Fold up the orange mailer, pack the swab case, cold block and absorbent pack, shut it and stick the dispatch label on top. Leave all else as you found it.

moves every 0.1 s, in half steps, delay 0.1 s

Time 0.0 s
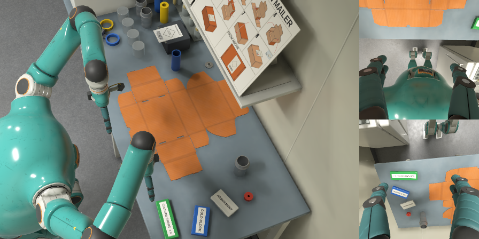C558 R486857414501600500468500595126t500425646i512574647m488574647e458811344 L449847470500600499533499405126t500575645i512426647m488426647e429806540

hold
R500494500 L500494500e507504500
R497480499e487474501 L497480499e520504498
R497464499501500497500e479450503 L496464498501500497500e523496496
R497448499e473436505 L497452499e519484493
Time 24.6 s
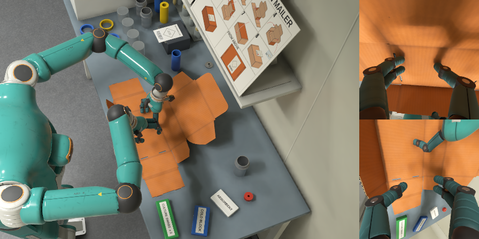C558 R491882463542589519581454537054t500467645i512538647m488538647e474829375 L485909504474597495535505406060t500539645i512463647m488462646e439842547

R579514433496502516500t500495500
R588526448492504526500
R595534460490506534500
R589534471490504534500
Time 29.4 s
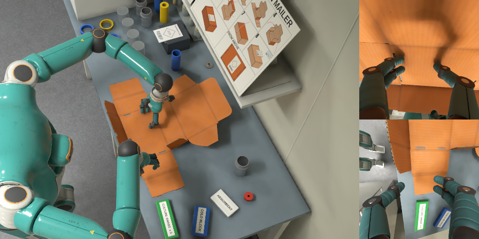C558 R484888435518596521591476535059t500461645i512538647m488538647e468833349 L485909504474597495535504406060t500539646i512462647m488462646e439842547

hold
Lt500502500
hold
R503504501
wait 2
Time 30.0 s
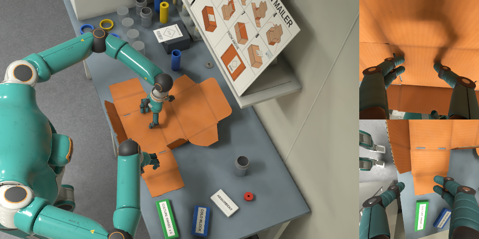C558 R484888435517596521591476535059t500461645i512538647m488538647e468834349 L485909504474597496535505406060t500539645i512462647m488462646e439842547

hold
R499538503
R496574505 Lt500501501
R492578514
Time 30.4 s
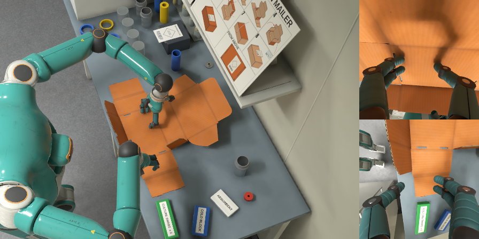C558 R484896436517596521591476535059t500461645i512538647m488538647e468838350 L485909504474597496535505406060t500539645i512462647m488462646e439842547

R490554527502498499500
R493528536 Li500503501
R502506538501500502500e511500535
R515492530501500506500
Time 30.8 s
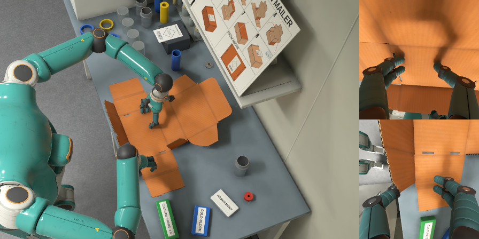C558 R482903442517596522590476535059t500461645i512538647m488538647e470843356 L485909504474597495535505406060t500539645i512462647m488462646e439842547

R528484521502500511500
R534480522501498513500
R535480528502498515500
R531480542504498519500
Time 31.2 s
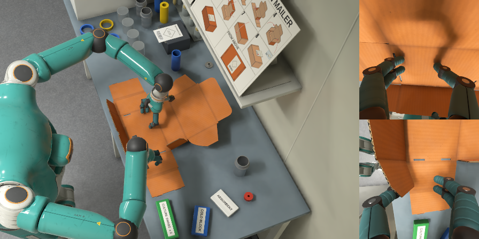C558 R488899447508597523592484536060t500460645i512538647m488538647e471841361 L486909504474597495535505406060t500539645i512462647m488462646e439842547

R524484553504500519500t500501500
R509492559500500516500
R494498561497500515500
R480510556494500513500t500502500
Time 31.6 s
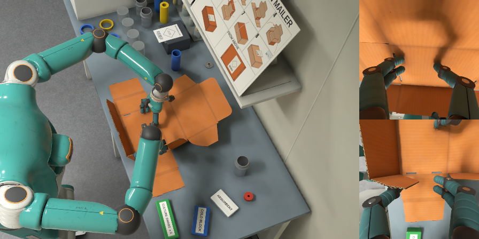C558 R489897459495597524593496536060t500460645i512538647m488538647e473841374 L486909504474597495535505406060t500539646i512462647m488462646e439842547

R469520550489500509500
R462528538488500507500
R461532528488500507500
R465532516491502505500
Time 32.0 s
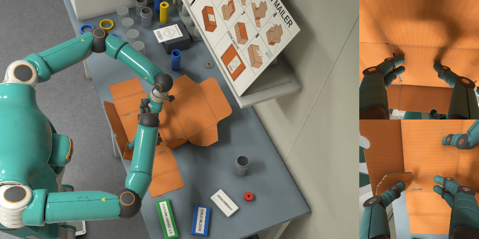C558 R481902467489598516593505537058t500463645i512538647m488538647e472843386 L486909504474597495535505406060t500539646i512462647m488462646e439842547

R475526508495500503500t500499501 Li500503500
R490510503
R504492502e501488502
R519468505t500498500e503474505 Lt500502501
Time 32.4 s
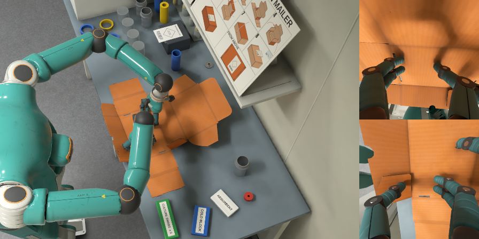C558 R478904468487598513593507537058t500462646i512538647m488538647e472844388 L486909504474597495535504406060t500539645i512462646m488462646e439842547

R533454509501502497500t500498500e502468511
R547462517500500488500
R555482523500500479500 Li500504501
R538520517500500484500
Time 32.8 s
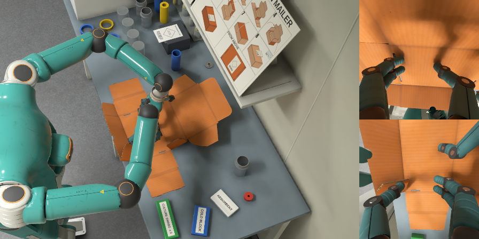C558 R487896471495599513593500536060t500461646i512538647m488538647e472838392 L485909504474597495535504406060t500539646i512462646m488462646e439842547

R518550508
R505560501t500500499
R503554501
R501544502 Lt500502500
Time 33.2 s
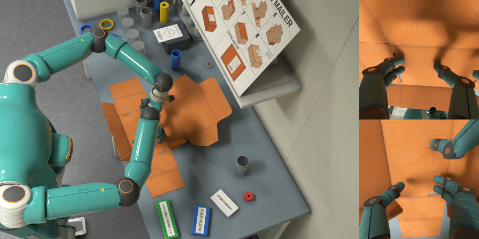C558 R489907472498599513593497536060t500461645i512538647m488538647e471844393 L486909504474597495535504406060t500539646i512462646m488462646e439842547

R501536502 L498520501i500504501
R503522501 L498498501
Rt500501501 L498472501499504503500
Rt500502501 L497448506498510497500
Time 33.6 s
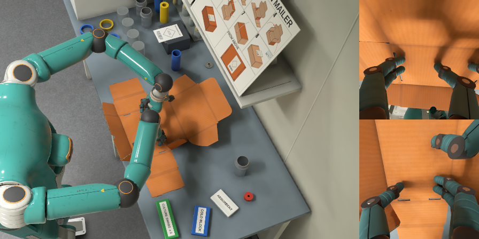C558 R489909472498599514593497536060t500460645i512538647m488537646e471845393 L485908504473596496534505406060t500540646i512465647m488462646e439841547

Rm500502501 L494440517495520491500t500499500i500498500
Rt500503501 L486452531491538484500i500497499
Rt500503501 L480460542489554477500e446464555
Rt500503501m500502501 L477464548487560473500t500499500
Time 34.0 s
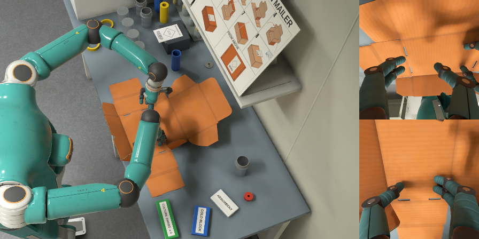C558 R489909472498599513593497536060t500460645i512538647m488537646e471845394 L482895510484599496508497400060t500540646i512463647m488462646e431833556

Rt500504501m500503501 L478464550487562473500i500499500
L481466551487562473500
Rt500504501 L484470551488562475500
Rm500503502 L495484563490564483500
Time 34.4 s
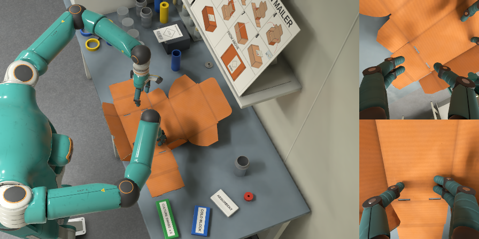C558 R489909472497599513593498537060t500460645i512538647m488537646e471845394 L478888519500600491467492406060t500539646i512463646m488462646e419829565

L510502576495566491500
L522518585500568500500
L531526588504568502500
L535530591505568501500
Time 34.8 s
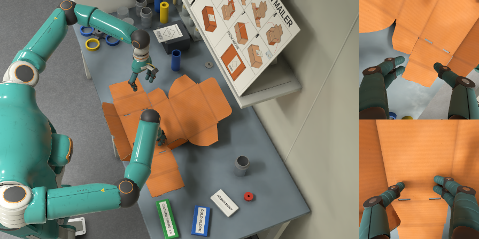C558 R489909472498599513593497536060t500461646i512538647m488537647e471845393 L481890538499599488423492437060t500539646i512463647m488462646e411829568

L532528586505566501500
Rt500504500 L519518556504542502500
L508508521503516501500
Rm500504501 L504504502
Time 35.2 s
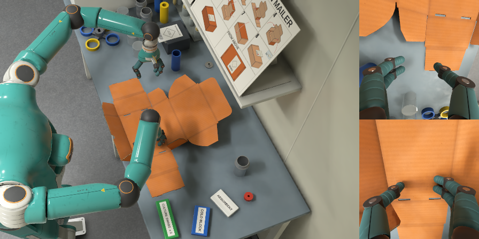C558 R489909472498599513593497536060t500460646i512538647m488537647e471845393 L484893550494599492407492464060t500539646i512463647m488462646e415831567

Rt500505500
hold
L503502501
L505502501
L505504501
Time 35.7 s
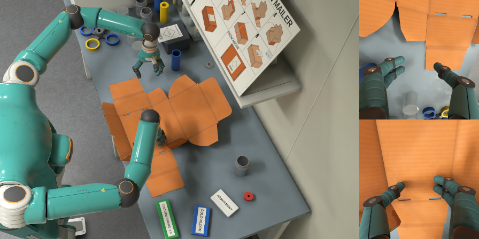C558 R489909472498599513593497536060t500461646i512538647m488537647e471845393 L484893550495600492407492464060t500539646i512463647m488462646e415831567

hold
Rm500504500
hold
hold
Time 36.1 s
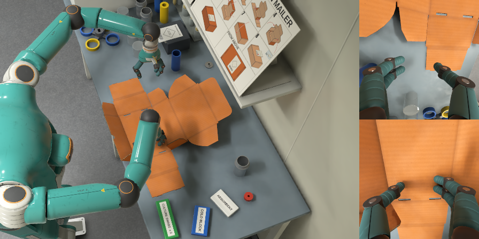C558 R489909472498599513593497537059t500461646i512538647m488538646e471845393 L485894550495600492407492464060t500539646i512463647m488462646e415832567

L506540506
L509574507e509524495
Rm500503501 L512576493
L519548473
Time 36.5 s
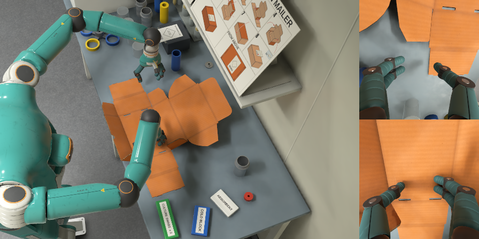C558 R489909472497599513593498537060t500461645i512538647m488538646e471845394 L486905550494600492407492464060t500539646i512463647m488462646e417836566

L521526453
L520510444499500498500
Rm500503502 L503494454494500485500
L480480470489498474500
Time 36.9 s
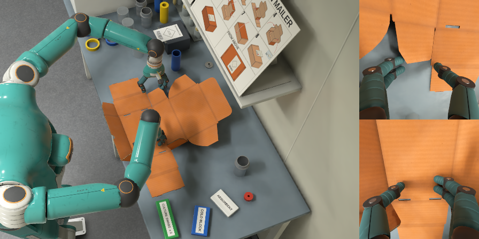C558 R489909472497599513593498537060t500461646i512538647m488538646e471845394 L489907539499600491407495464060t500539646i512462647m488462646e419838564

L466466478479498475500
L469458474470500480500
Rt500505500 L481462464470502485500
L493472453480502489500
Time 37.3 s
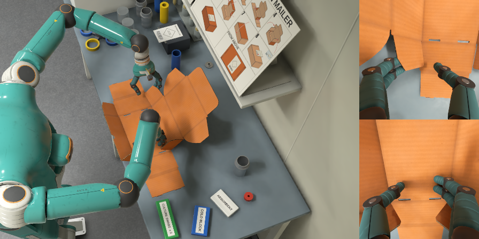C558 R489909472498599513593497536060t500461646i512538647m488538647e471845393 L483899533515595474407505464061t500539646i512461647m488462646e405833571

Rm500504501 L507490445491502493500i500502500
L517504439502500496500
L524518437510500501500i500503500
L525530436515502510500
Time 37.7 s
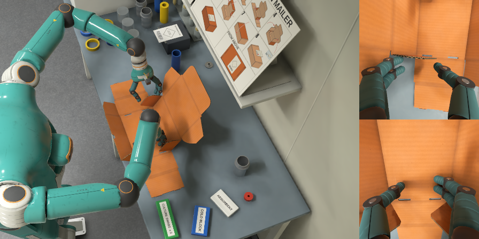C558 R489909472498599513593497536059t500462645i512538647m488539647e471845393 L486899521518595474407508463061t500539646i512461646m488462646e409835570

L526540450515502514500i500503500
Rm500502501 L527540468515500514500
L520532483511500510500
L514516492506500506500
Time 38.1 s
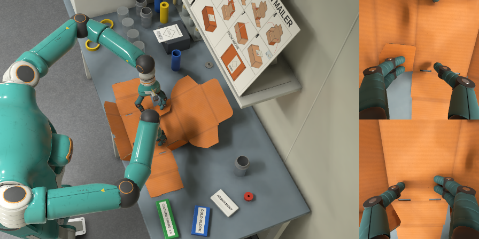C558 R489909472498599513593497536059t500462645i512538647m488539647e471845393 L490906513509598484407502464059t500539646i512464646m488463646e422840562

L502490499i500499500
Rt500503500m500501501 L493462500
L475438505505500504500i500498500
L457428506510500506500e484450512
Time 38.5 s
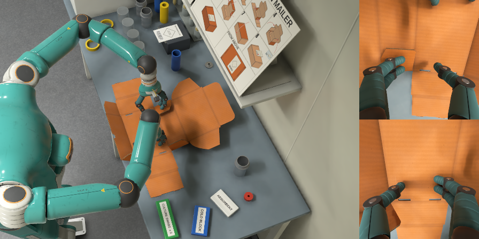C558 R489909472498599513593497536059t500462645i512538647m488539647e471845393 L488899513507599486407501464059t500539646i512463646m488462646e422837563

Rt500503501 L442422508516500507500e480442514
Rm500501501 L430422511517500509500
L422444518514500504500
L418470527510502494500
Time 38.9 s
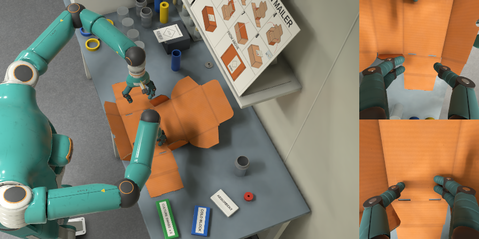C558 R489909472498599513593497536059t500462646i512538647m488538647e471845393 L473883515504600497407503464060t500539646i512462646m488462646e415825566

L408506537503502485500
Rm500501501 L404530545496500477500
L403540548494500474500
Rt500503500m500500501 L409538542495502475500
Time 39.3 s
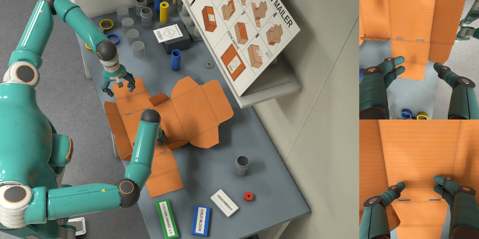C558 R489909472498599513593497536059t500461646i512538647m488538647e471845393 L453887524520598497408518464060t500539646i512462646m488462646e386815574

L442524524497502483500
hold
hold
Rt500502500 L505502501
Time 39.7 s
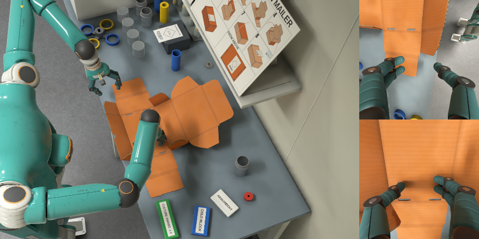C558 R489909472498599513593497536059t500462645i512538647m488539647e471845393 L446890527528596496410525465060t500539646i512462646m488462646e374808572

L504508502
L506538503498502501500
L511570503498504501500
L515574494500504500500
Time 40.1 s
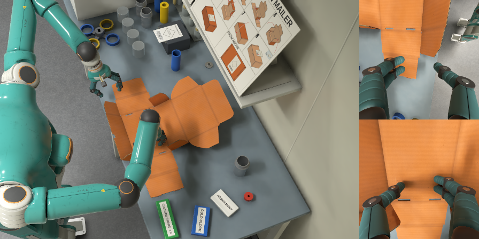C558 R489909472498599513593497536060t500461645i512538647m488538647e471845393 L447897527527596495409524466060t500539646i512462646m488462646e378812573

L517556481500504500500
Rt500503501 L522528473
L524504474499502503500
L531488489496500505500
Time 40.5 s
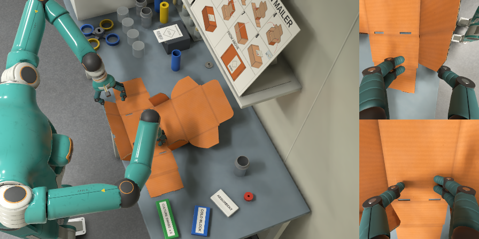C558 R489909472498599513593497536060t500461645i512538647m488538647e471845393 L451904522526596494408523468060t500539646i512462646m488462646e386821575

Rm500499500 L534482503492500507500
L539480507491502508500
L544478504489502509500e526498494
L548474491487502510500e539506491
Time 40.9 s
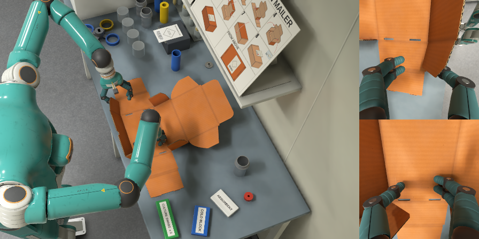C558 R489909472498599513593498536060t500461646i512538647m488538646e471845394 L458900523521597487407516468060t500539646i512462646m488462646e390821574

L550474475486502513500
L544486460488500514500
L535494449491500512500
Rm500499501 L523508445496500514500t500499499
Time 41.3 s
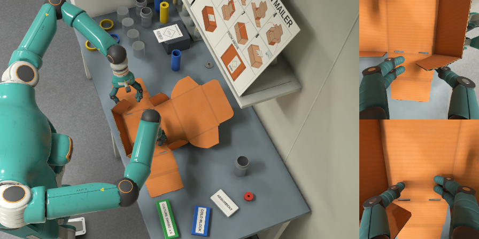C558 R489909472497599513593498536060t500461646i512538647m488538646e470845394 L466896516513597479406506467060t500540646i512462646m488462646e399825573

L513520444502500515500t500498499
L503532445504500514500
L493538453504500514500
L490538467503498510500
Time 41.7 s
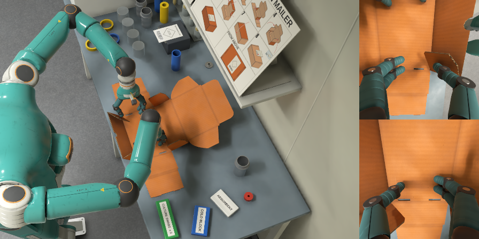C558 R489909472498599513593497536060t500461646i512538647m488538646e470845394 L468902503501598480405495468058t500537645i512462646m488462646e415834567

L490532478503498505500t500501501
L497514490501500502500
R500518500 L504494500t500502501
R500500500 L516468507t500503501
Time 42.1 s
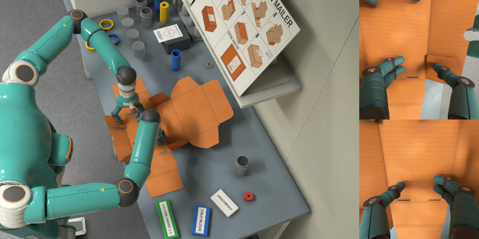C558 R489909472498599513593497536059t500461646i512538647m488538647e470845394 L467905500499598481406493467058t500537645i512462646m488462646e417836565

R500474500 L522446510
R502444499499508498500m500498500e508464498 L512422500
R503424498495516499500t500498499m500500499e507448505 L491410484503502501500
R504414500491528501500e501442518 L470420460505508504500e521460485
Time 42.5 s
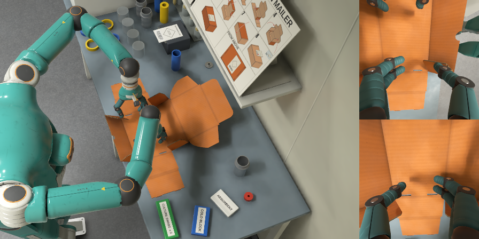C558 R489901472499599512594497533056t500464646i512538647m488537647e471841393 L469892501499598481406493467060t500539646i512462646m488462646e418831565

R509402499487540501500m500501500 L457434439509512507500t500500499
R508402493484546500500t500499500 L450444427510514508500
R501418481486550499500 L447448425510514508500
R492442463493558500500 L447446425511516507500
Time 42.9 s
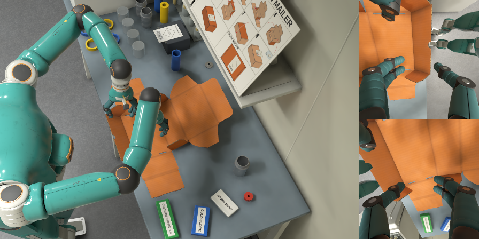C558 R491878470501600502600499499059t500461645i512538647m488538647e471825398 L458876485493599488403491476060t500539645i512462646m488462646e427823558

R483466443501566497500 L447446425511516507500
R479482429502570496500 L447446422511514510500
R475486426504570495500e508484419 L450450427510512508500
R474488427504570495500 L469470455506508506500e531472454
